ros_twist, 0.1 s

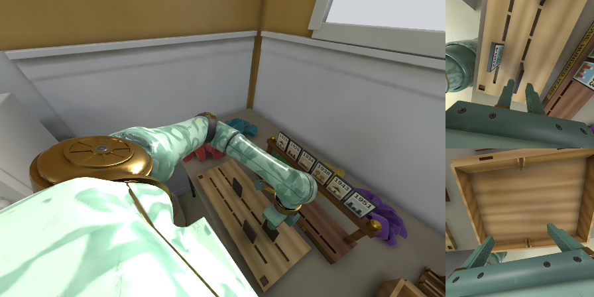R 352 -355 981, 1 0 -100, 1 -100 0, 110. L 369 127 880, -1 0 -100, 100 -3 -1, 26. Base. Camera 107 66 1406, 45 58 -68, 79 -61 0

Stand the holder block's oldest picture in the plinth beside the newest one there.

right_twist: {linear: {x: 0.000, y: 0.000, z: 0.000}, angular: {x: 0.00, y: 0.00, z: 0.00}}
right_gripper: {position: 0.110}
left_twist: {linear: {x: -0.006, y: -0.002, z: 0.002}, angular: {x: 0.00, y: 0.00, z: -0.13}}
left_gripper: {position: 0.026}
cmd_vel: {linear: {x: 0.000, y: 0.000}, angular: {z: 0.00}}
